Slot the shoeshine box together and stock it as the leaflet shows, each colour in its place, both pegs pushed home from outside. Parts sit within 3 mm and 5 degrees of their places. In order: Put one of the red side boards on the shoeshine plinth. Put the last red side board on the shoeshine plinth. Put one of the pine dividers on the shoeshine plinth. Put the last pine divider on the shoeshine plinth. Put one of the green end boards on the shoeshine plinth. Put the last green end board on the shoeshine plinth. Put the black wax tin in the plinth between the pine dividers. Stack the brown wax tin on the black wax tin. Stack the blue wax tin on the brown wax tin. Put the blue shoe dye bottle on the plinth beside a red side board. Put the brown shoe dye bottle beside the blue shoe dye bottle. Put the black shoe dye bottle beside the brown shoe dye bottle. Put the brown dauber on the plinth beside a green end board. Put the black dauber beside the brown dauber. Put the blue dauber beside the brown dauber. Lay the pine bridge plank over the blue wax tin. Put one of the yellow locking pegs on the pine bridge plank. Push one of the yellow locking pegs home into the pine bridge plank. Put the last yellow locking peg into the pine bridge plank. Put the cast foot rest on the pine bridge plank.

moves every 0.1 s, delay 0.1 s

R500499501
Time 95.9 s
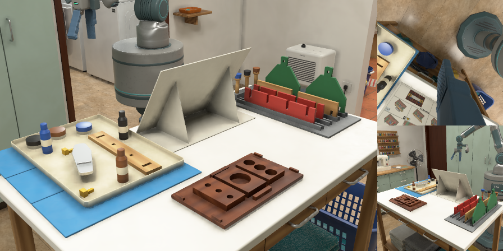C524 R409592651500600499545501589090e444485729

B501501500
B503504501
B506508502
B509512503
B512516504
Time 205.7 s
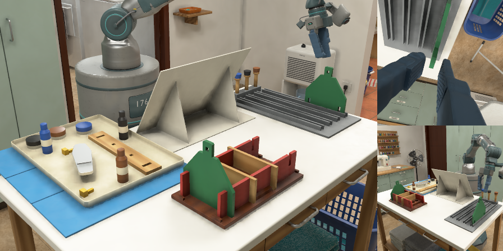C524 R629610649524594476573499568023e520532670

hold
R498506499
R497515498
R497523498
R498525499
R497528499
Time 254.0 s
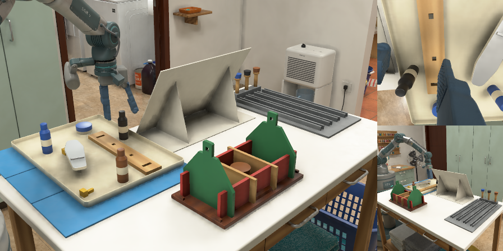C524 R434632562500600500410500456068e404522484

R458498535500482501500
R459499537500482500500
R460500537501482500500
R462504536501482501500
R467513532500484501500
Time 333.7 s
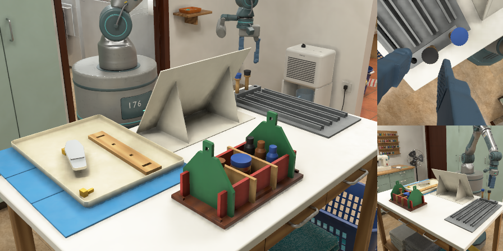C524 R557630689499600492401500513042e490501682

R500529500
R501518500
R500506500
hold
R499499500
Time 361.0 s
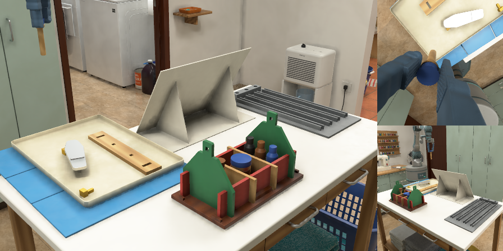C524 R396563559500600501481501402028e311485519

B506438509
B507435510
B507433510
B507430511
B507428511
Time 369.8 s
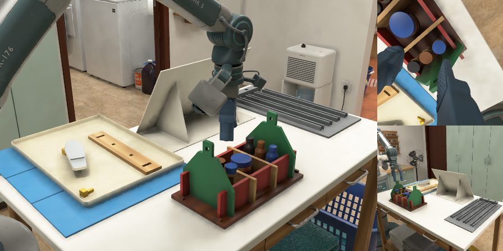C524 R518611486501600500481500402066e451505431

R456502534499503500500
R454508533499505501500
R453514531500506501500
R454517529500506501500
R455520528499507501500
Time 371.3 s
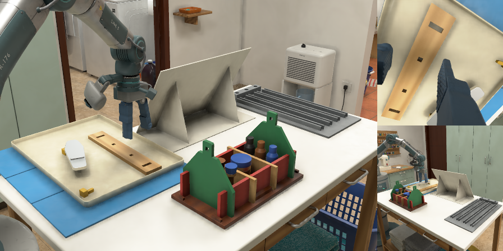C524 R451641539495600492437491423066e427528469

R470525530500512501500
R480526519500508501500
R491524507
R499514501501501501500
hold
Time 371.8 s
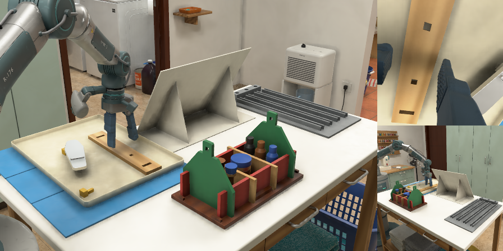C524 R440655550492599491426489434066e424540477

hold
R500498498
R500499498
R500503498501500500500
R499506498
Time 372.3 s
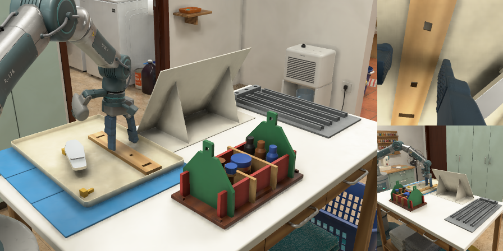C524 R440655550492599492426489434066e424540477

R499508498
R500507499
R502506500
R502505500
R501503499
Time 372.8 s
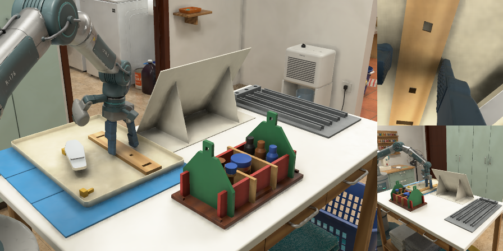C524 R440660550492599493426489434066e425543478

hold
hold
R500498498501500500460
R500499499501500500460
R500499499500500500460
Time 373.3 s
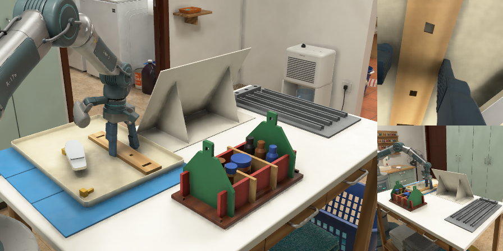C524 R440660550492599493426489434066e425543478

R500499499500500500460
R500498498500500500490
R500498498500500500490
R500493498500500500490
R500482499
R503470494500503500500
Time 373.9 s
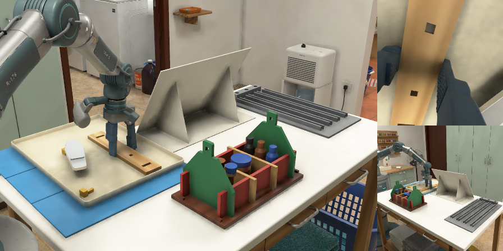C524 R440659550492599493426489434055e425542477

R507460486500507500500
R512456477500511500500
R515457471500515500500
R518460467499518500500
R519461466499518500500
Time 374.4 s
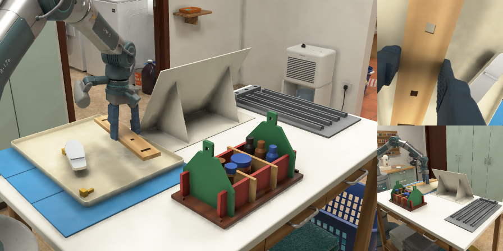C524 R446639540491599496414490449055e427522465

R520461467499518500500
R521462467500518500500
R522463467500518500500
R524463467499519500500
R525464469499519500500
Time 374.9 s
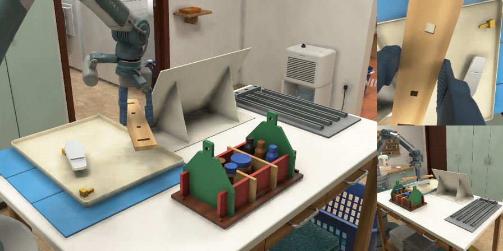C524 R457620523489599499402489481055e430506448

R527465470499518500500
R530467471499518500500
R534469473499518500500
R540475478500518499500
R546482484500518499500
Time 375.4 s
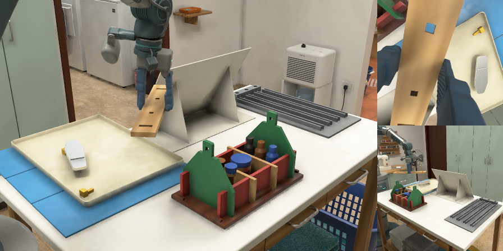C524 R474603509489599502402488515055e434499435

R550490490499518500500
R552497496499517500500
R552502500500517499500
R552506503500517499500
R551508505500517499500
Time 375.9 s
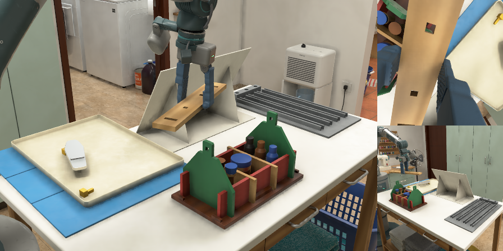C524 R501600506489599505412488547055e448508438

R551511508500516499500
R547513509501515498500
R542514508501514498500
R531516507501510499500
R516520503500505499500
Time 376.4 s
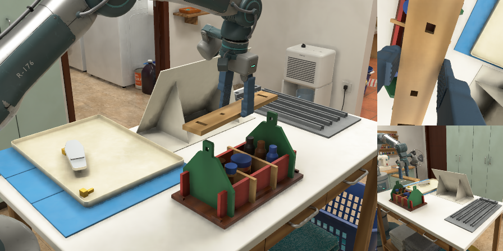C524 R527607511491599508429488569055e464526444

R504517501500502499500
R499507500
hold
hold
hold
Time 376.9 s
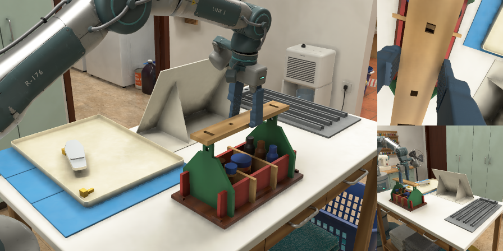C524 R529613511492599508431489571055e465529444

R499499501
R500500502
R499503502
R499504500
R499504499
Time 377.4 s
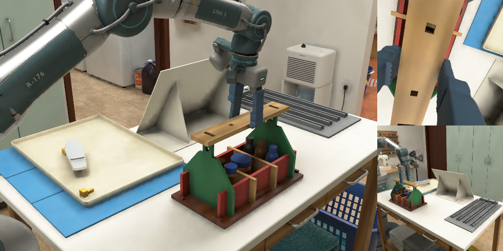C524 R530615513492599508431489571055e465530445

R499502498
R497501497500500500500
R497501497
R497501497
R497501497
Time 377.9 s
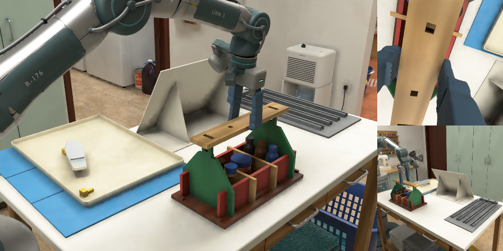C524 R529615512492599508430489571055e465529445

R497501497
R497501497
R496501497
R496501497
R496501497
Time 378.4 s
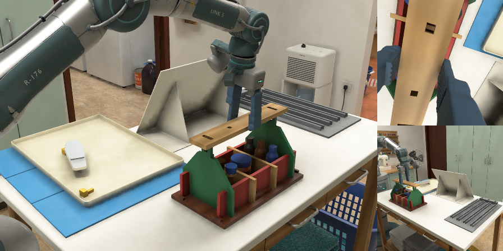C524 R528615511493599508430489571055e464527444

R497501497
hold
R498499498
R500499500
R501500502
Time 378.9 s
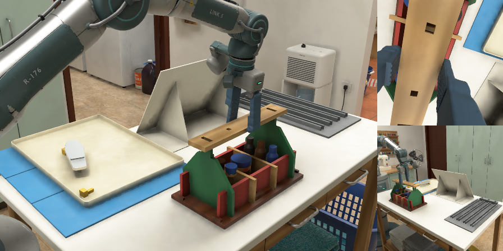C524 R528616511492599508430489571055e464527444

R501500502
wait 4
R499498499
hold
R499498498
hold
hold
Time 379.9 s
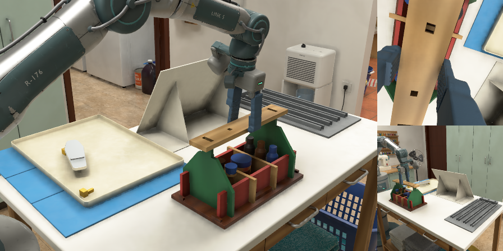C524 R529617511492599508430489571055e465528444

hold
R499506500
R500514501499500500500
R500518501
R500515500500500500500
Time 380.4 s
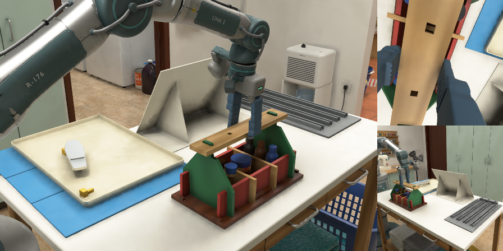C524 R529622512492599507431489571055e466531446

R499508499
hold
hold
R499499499
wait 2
R499499499500500500515
R499499499500500500508
hold
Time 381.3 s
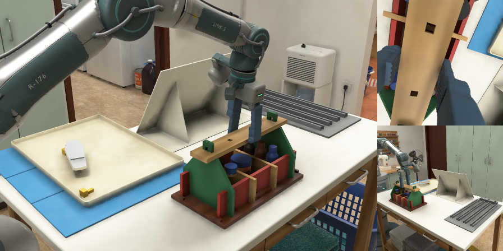C524 R529624512492599508431489571055e466532446

hold
R498498499
R497496500
R497492501
R498488500
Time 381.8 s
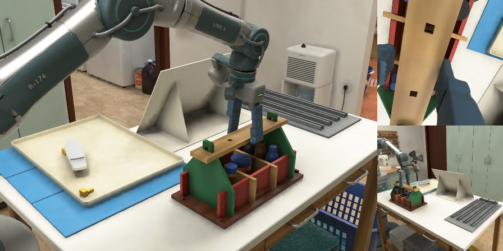C524 R529624512492599508431489571063e466531446

R495481501500500500467
R489472503500501500500
R484473505
R482484504500502500500
R481495505500502500500
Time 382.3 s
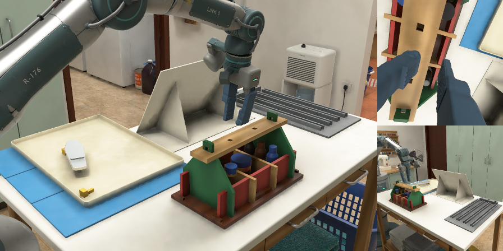C524 R524613513492599508431489572030e461525445

R479500507500502500500
R471501509500502500500
R460502513500504500500
R451502516501505500500
R448504517501505500500
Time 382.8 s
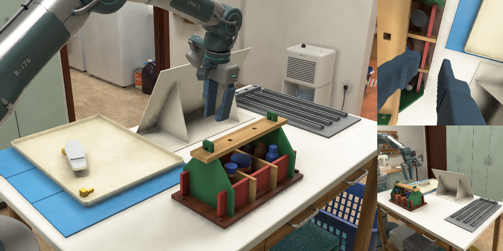C524 R508614519493599509436489576030e452517446

R448505517500505500500
R449506517500505501500
R449507517500504501500
R449508517501504501500
R449509517501505500500
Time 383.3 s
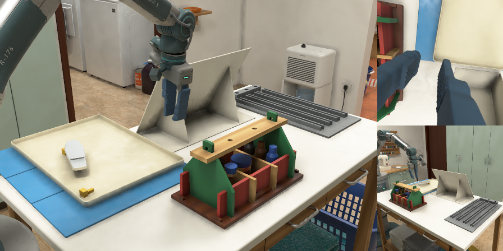C524 R481618528493599509443488581030e438512450

R450510516501505500500
R450511516500504500500
R450512516500504501500
R451513516501505501500
R451513516501505501500
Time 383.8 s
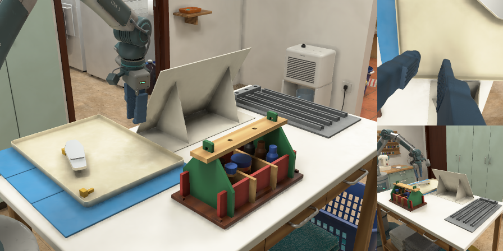C524 R454625538494599510450488586030e426512456

R451513516501504500500
R451513517501504500500
R451513516501505500500
R451514516501505501500
R451513516501504501500
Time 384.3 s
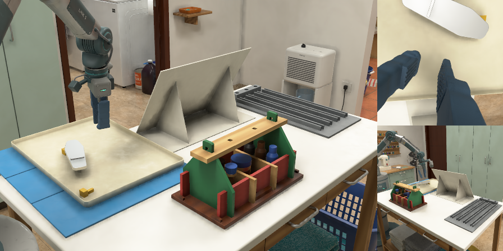C524 R427633547495599512458487590030e414515463

R452513517501504500500
R452515516500504500500
R454516515501504501500
R464519511501503501500
R479521506501502500500
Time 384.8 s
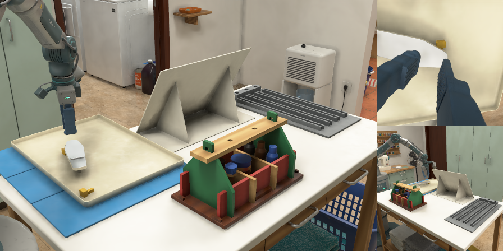C524 R402642556495599512465487593030e402524471

R492517502
R498508499
hold
R500498498
hold
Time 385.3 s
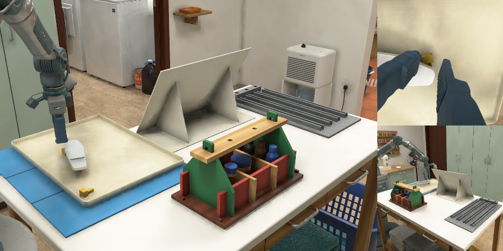C524 R398648557496599513466486593030e401526473

hold
hold
R502498498
hold
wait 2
R499499497498504499500
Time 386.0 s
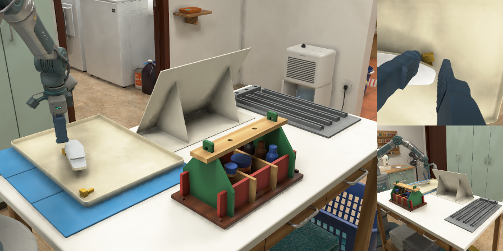C524 R399648557495599513466486593030e401526473

R499500494496507499500
R498502492494510498500
R498503491493512498500
R497502492493511498500
R498503493494508499500
